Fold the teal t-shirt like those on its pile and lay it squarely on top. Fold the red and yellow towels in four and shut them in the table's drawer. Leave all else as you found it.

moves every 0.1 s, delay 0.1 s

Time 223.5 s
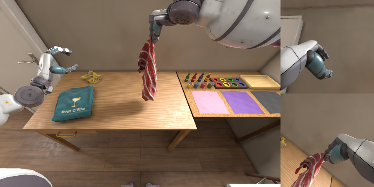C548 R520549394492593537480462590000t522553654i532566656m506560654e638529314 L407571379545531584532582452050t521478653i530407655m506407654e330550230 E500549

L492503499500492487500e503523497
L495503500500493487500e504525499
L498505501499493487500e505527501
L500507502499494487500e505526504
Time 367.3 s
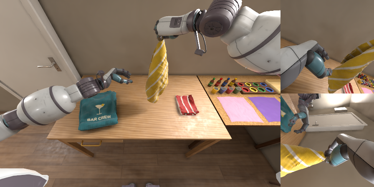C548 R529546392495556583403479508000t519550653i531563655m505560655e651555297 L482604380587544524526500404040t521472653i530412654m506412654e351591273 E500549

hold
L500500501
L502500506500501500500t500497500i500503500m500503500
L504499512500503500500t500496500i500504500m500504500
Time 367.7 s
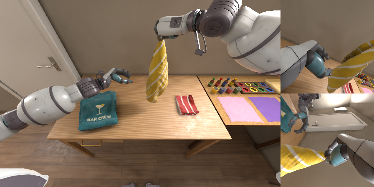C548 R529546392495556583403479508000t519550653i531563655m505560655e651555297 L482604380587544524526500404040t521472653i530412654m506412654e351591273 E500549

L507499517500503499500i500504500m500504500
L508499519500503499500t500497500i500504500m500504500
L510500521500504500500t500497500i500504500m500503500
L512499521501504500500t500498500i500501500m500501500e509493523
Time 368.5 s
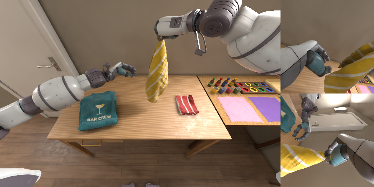C548 R529545392495556583403479508000t519550653i531563655m505560655e651555297 L490603394590542514515500401020t522461652i530421653m506419654e358588287 E500549

L520503515500502500500t500501500i500499500m500500501
L519503514500502500500t499505501m500499501
L520504511500502499500
L518502510i500498501
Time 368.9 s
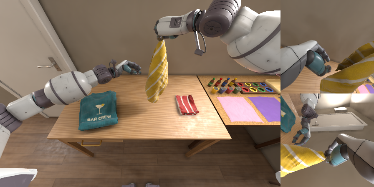C548 R529546392495556583403479508000t519550653i531563655m505560655e651555297 L499605401590542510511500401020t522461652i530421654m506420654e364588296 E500549

L516503507500501499500
L514503505
L508502503500501500500
hold
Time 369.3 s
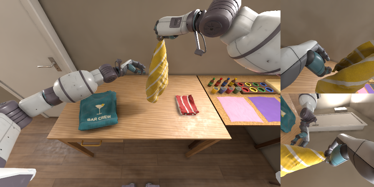C548 R529546392495556583403479508000t519550653i531563655m505560655e651555297 L505605404591541508509500400026t521465653i530419655m506419655e369590301 E500549

hold
hold
hold
hold
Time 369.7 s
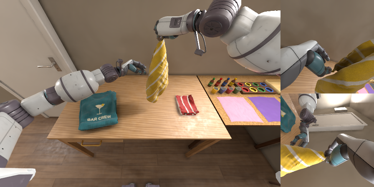C548 R529546392495556583403479508000t519550653i531563655m505560655e651555297 L506606404591541508509500400026t521465653i530419655m506419655e370590301 E500549

hold
hold
hold
hold
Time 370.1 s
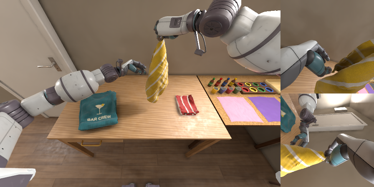C548 R529546392495556583403479508000t519550653i531563655m505560655e651555297 L506606404591541508509500400026t521465653i530419655m506419655e370590301 E500549

hold
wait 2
L503500501500499500500
L505500501
L508500501500498500500
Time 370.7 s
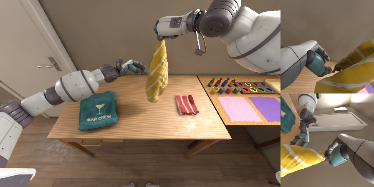C548 R529546392495556583403479508000t519550653i531563655m505560655e651555297 L506606404591541508509500400026t521465653i530419655m506419655e370591301 E500549

R500500500 L509499502
L511500501500498500500
L511500501500498500500e510510503
L511501501500497500500e510511503
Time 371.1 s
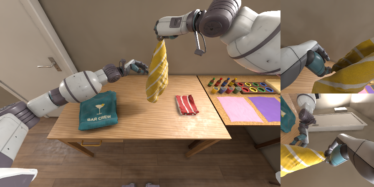C548 R529546392495556583403479508000t519550653i531563655m505560655e651555297 L510606405591541510511500401026t521465653i530419655m506419655e374595302 E500549

L511501502
L512502502500498500500
L510502503500498500500
L510504502500498500500
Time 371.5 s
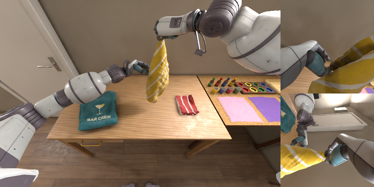C548 R528546391495556583403479508000t519550653i531563655m505560655e651555297 L514606405590541513514500401026t521465653i530419655m506419655e378598304 E500549

L508504503501498500500
L507505502
L506504502500499500500
L504502501
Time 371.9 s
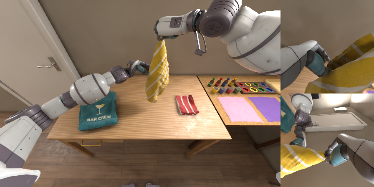C548 R529546391495556583403479508000t519550653i531563655m505560655e651555297 L518608407590541515517500401026t521465653i530419655m506419655e382602304 E500549

hold
hold
hold
hold
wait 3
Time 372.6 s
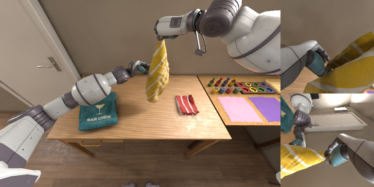C548 R529546391495556583403479508000t519550653i531563655m505560655e651555297 L519608407590541516517500402026t521465653i530419655m506419655e384603304 E500549

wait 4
L501500500t500497500i500503500m500503500
L502500500t500495500i500505500m500505500
L503501500t500495500i500506500m500506500
L503501500t500495500i500506500m500506500
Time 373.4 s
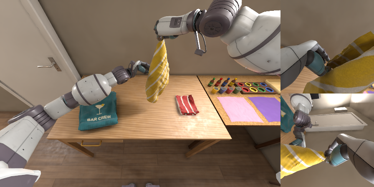C548 R529546391495556583403479508000t519550653i531563655m505560655e651555297 L519608407590541516517500402019t521462653i530422655m506422655e384603304 E500549

L503501500t500496500i500506500m500506500
L502500500t500496500i500506500m500506500
Lt500496500i500506500m500506500
L501500500t500496500i500506500m500506500
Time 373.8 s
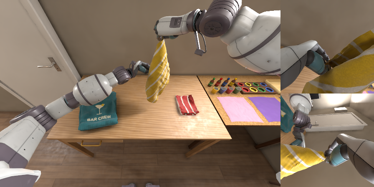C548 R529546391495556583403479508000t519550653i531563655m505560655e651555297 L520608407590541516517500402007t521457653i530430655m506430655e385604305 E500549

Lt500496500i500506500m500506500
Lt500495500i500507499m500506499
Lt500495500i500506499m500505499
Lt500494500
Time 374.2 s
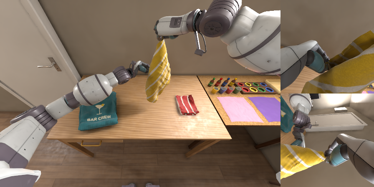C548 R529546391495556583403479508000t519550653i531563655m505560655e651555297 L521608407590541516517500402000t521454654i530435655m506436655e385604305 E500549

Lt500497499i500504499m500500501
Lt501485495i499512495m500504498
Lt503474490i498519492m501508496
Lt504466485i498524489m501511494
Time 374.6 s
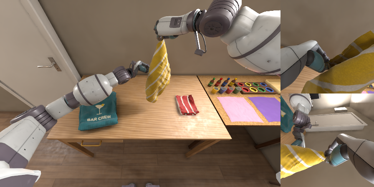C548 R529546391495556583403479508000t519550653i531563655m505560655e651555297 L521608407590541516517500402000t521453654i530436655m506440654e385604305 E500549

hold
hold
hold
hold
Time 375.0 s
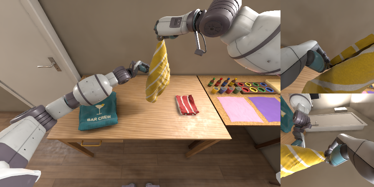C548 R529546391495556583403479508000t519550653i531563655m505560655e651555297 L521608407590541516517500402000t519451653i531438655m505440654e385604305 E500549

Lt506469487
hold
hold
hold
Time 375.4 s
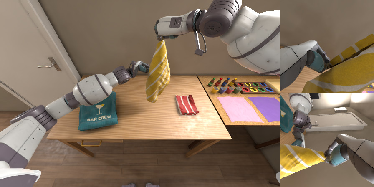C548 R529546391495556583403479508000t519550653i531563655m505560655e651555297 L521608407590541516517500402000t518450653i531439654m505440654e385604305 E500549

hold
hold
hold
hold
hold
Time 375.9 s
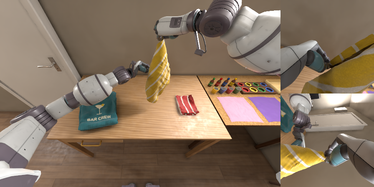C548 R529546391495556583403479508000t519550653i531563655m505560655e651555297 L521609407590541516517500402000t518450653i531439654m505440654e385604305 E500549

hold
hold
hold
hold
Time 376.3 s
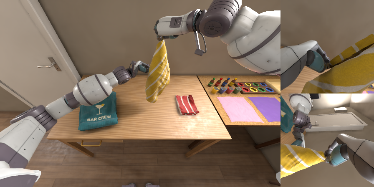C548 R529546391495556583403479508000t519550653i531563655m505560655e651555297 L521608407590541516517500402000t518450653i531439654m505440654e385604305 E500549

hold
hold
hold
R501500500 L497499500
R502500501499500501500 L494499501501500502500
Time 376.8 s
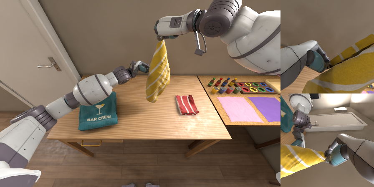C548 R529546391495556583403479508000t519550653i531563655m505560655e651555297 L521608407590541516517500402000t518450653i531439654m505440654e385604305 E500549

R503500502498500502500 L492498501501501503500
R503500503498500502500 L493497501501502503500
R504500503499499502500 L492496502500501503500
R504500503499499503500 L491497502500501503500
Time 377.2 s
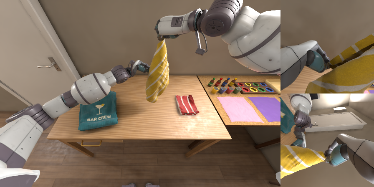C548 R530546392494558581403477509000t519550653i531563655m505560655e652555297 L518608407589544515516502401000t518450653i531439654m505440654e383601305 E500549

R505500503498499503500 L490495502501502504500
R505500503498500503500 L490494502501502504500e489481504
R506500505498500503500 L489493502501502504500e489480504
R506502505498499503500 L489493502501502504500e489481503
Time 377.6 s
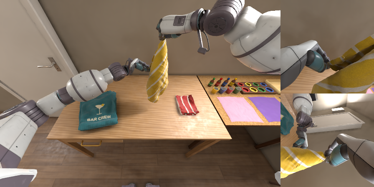C548 R531546393490559580404474508000t519550653i531563655m505560655e653555295 L514606408587548514514503401000t518450653i531439654m505440654e379596306 E500549

R507501506498499503500 L489492502501502504500
R507500506498499503500 L488490503501502505500
R508501506497500504500 L487490503501502505500
R508502507497499504500 L487489504501502505500
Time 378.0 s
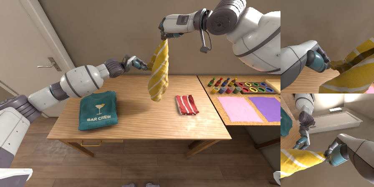C548 R534546396487561578405470508000t519550653i531563655m505560655e654556293 L509603409584553513511505401000t518450653i531439654m505439654e375588307 E500549

R509503508496498505500 L487488504501502507500
R510503509496498506500 L487486504502502510500
R511504510495498507500 L486484503503502512500
R513506511495497507500 L485482503503502513500
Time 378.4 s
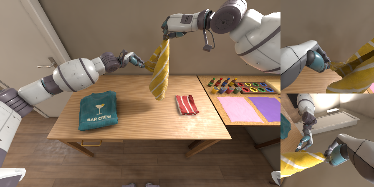C548 R537547399481564575407464507000t519550653i531563655m505560655e655556292 L504599410579560512508509401000t518450653i531439654m505440654e371579309 E500549

R514506512494496508500 L484479504503502514500e493466507
R514508512494496508500e501506497 L484476504504503515500
R514509513494497508500 L485475505504503515500
R514510514494497508500 L486476505503502514500
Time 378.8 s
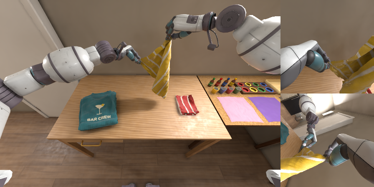C548 R542550403470567568411454506000t519550653i531563655m505560655e655559290 L497591412566574513503515401000t518449653i531439654m505439654e368567311 E500549

R513510514494497509500 L489476505503502514500
R512510514494497508500 L492477505503502514500
R511510513495497507500 L496480506504502514500
R509509512495497507500 L498482506504501513500
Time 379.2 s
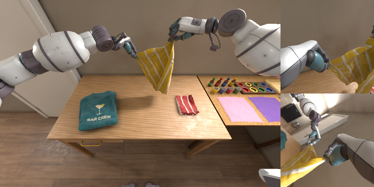C548 R547554408460569561417445507000t519550653i531563655m505560655e654564290 L491582413551585515497519402000t518450653i531439654m505439654e368556314 E500549

R507509511496497507500 L499484506504501512500e508480510
R506508511497496506500 L501485506504500510500e509481509
R506508510497496505500 L501486505505500510500
R506507510497497505500 L501487505505499510500
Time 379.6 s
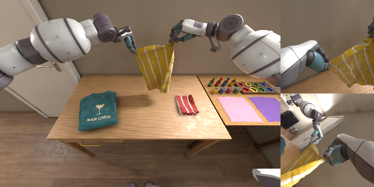C548 R549557412451568555422438506000t519550653i531563655m505560655e650571293 L490576416538591519492523403000t518450653i531439654m505439654e371548318 E500549

R504508509496498505500 L501489505504499509500
R504507509497498505500 L501489505504500509500
R504506509497497504500 L500490505504500508500
R503507509497497504500e492505508 L500491504504500508500
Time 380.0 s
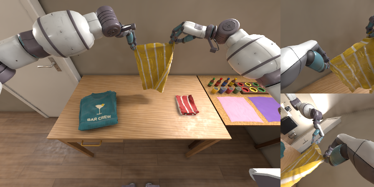C548 R551560417443566549427432506000t519550653i531563655m505560655e646576296 L490570419524594525489528405000t518450653i531439654m505439654e375544321 E500549

R502506508497498504500 L501492504503500507500
R502506507498498503500 L501492504503499507500
R503505506498498503500 L500493504503499507500
R502505506498498503500 L500494503503500506500
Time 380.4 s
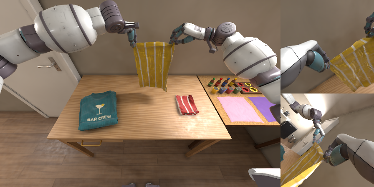C548 R552563420438565544430429506000t519550653i531563655m505560655e643578299 L490567421515594530487532406000t518450653i531439654m505439654e378540323 E500549

R501505505498498503500 L500496503503500505500
R500504505498498503500 L500497503502500505500
L500497502
hold
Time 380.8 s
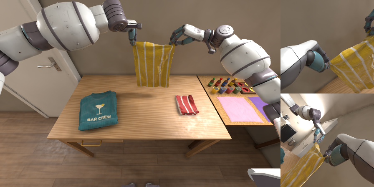C548 R553564422434563541433426506000t519550653i531563655m505560655e640581301 L489565422508594533485534407000t518450653i531439654m505439654e380538325 E500549

hold
hold
R500500500 L500500499
hold
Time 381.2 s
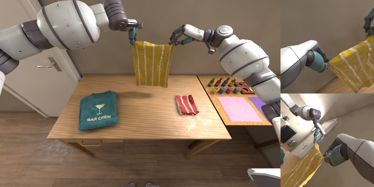C548 R553564422433563540433426506000t519550653i531563655m505560655e640581301 L489565422506594533484534407000t518450653i531439654m505439654e380538325 E500549

hold
hold
hold
hold
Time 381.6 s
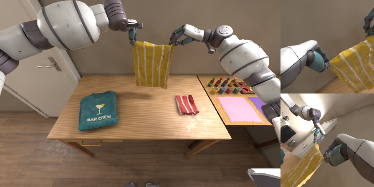C548 R553565422433563540433426506000t519550653i531563655m505560655e640581301 L489565422506594533484534407000t518450653i531439654m505439654e380538325 E500549

hold
hold
hold
hold
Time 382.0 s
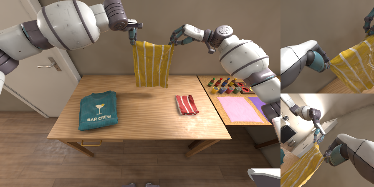C548 R553565422433563540433426506000t519550653i531563655m505560655e640581301 L489565422506594533484534407000t518450653i531439654m505439654e380538325 E500549

hold
hold
hold
hold
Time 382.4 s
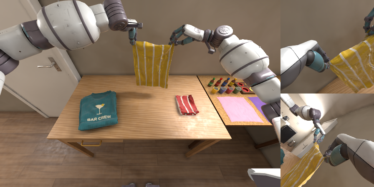C548 R553565422433563540433426506000t519550653i531563655m505560655e640581301 L489565422506594533484534407000t518450653i531439654m505439654e380538325 E500549

hold
hold
hold
hold
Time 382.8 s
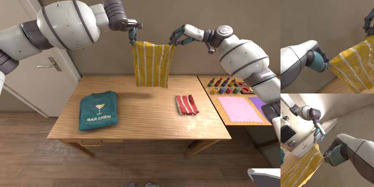C548 R553565422433563540433426506000t519550653i531563655m505560655e640581301 L489565422506594533484534407000t518450653i531439654m505439654e380538325 E500549

hold
hold
hold
hold
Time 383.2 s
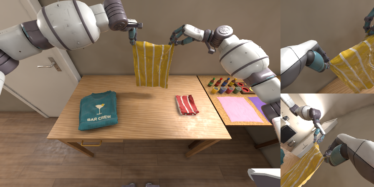C548 R553565422433563540433426506000t519550653i531563655m505560655e640581301 L489565422506594533484534407000t518450653i531439654m505439654e380538325 E500549

hold
R500501509 L500501510
R501503519 L500501520e507498505
R500506525 L499504525e509498506
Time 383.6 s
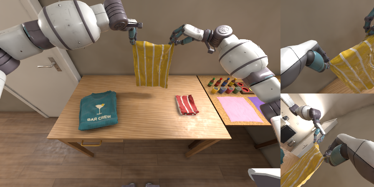C548 R553564425433563540434425506000t519550653i531563655m505560655e639581303 L489565425506594533484534407000t518450653i531439654m505439654e380538326 E500549

R500509525 L499506525
R500510521 L499509522
R501512518 L499510519
R501514513 L499511513
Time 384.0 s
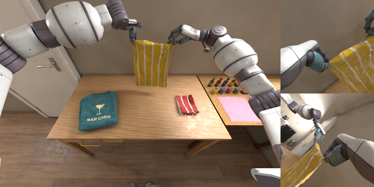C548 R553568433433563540434425505000t519550653i531563655m505560655e632581309 L489567433506594533484533407000t518450653i531439654m505439654e384538328 E500549

R500516508e495502504 L500514507
R500521503500501499500 L500521502499500501500
R500525498500501498500 L501527498498500501500e501509500
R500528494 L501528494498500501500e499508499
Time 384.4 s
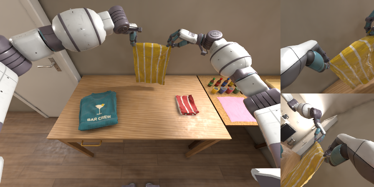C548 R553576437434563540433426506000t519550653i531563655m505560655e629583311 L489575437505595532483532407000t518450653i531439654m505439654e386541329 E500549

R500527491500500499500 L500526491498500500500
R500527485 L499526485497500500500
R500525480500500499500 L499525479
R500523475 L500522474498500501500
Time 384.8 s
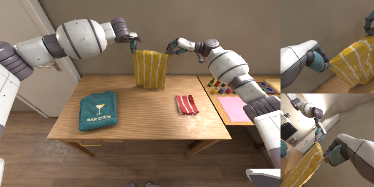C548 R553586433435564540432427506000t519550653i531563655m505560655e630588307 L489585433505596529483530406000t518450653i531439654m505439654e385546328 E500549

R500523471500499499500e516510475 L500523471497500501500e491508493
R500523469 L500522471497500501500e491506493
R501522471499499499500 L500522472497500501500e491507493
R501524471 L500524472496500501500e493508494
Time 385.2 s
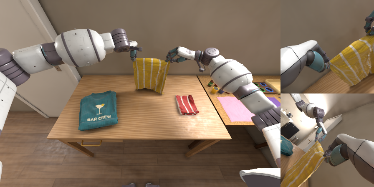C548 R553595422436565540431428506000t519550653i531563655m505560655e637593297 L489594422505596527483527405000t518449653i531439654m505439654e381550325 E500549

R500523471499499499500 L500524472495500501500e493508495
R500521471499499498500 L500522472495500501500e494506495
R500521470499499498500 L500522471494500501500
R500521469499499498500 L500520470494500501500
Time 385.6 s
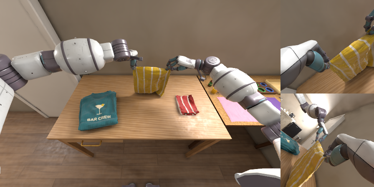C548 R553606409437567539429430506000t519550653i531563655m505560655e643596286 L489605408503598520483521404000t518449653i531439654m505439654e378553322 E500549

R500521469 L500520470495500501500
R500520470499499499500e513500476 L500520470495500501500
R500519470498499498500 L500520471495500501500
R501519470 L500519471495500501500e496504496
